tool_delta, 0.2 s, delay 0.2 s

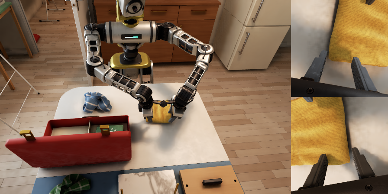R 52 794 696, 18 96 20, 5 19 -98, 46. L 163 794 698, -19 96 19, 2 -19 98, 47. Base. Camera 841, 2 68 73, 100 -3 0

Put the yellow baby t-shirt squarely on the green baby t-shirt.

R498500520500500500500 L498501521500500500500 B500500500
